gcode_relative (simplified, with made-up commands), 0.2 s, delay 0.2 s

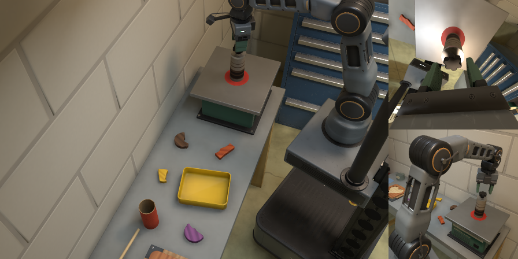R 485 69 329, 0 0 -100, 73 -69 0, 52. Camera -132 1011 1287, 41 -45 -79, -77 -64 -4

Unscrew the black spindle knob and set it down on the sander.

G91 G1 X-1.1 Y0.0 Z-6.7 A0.0 B0.0 C0.0 S52.0
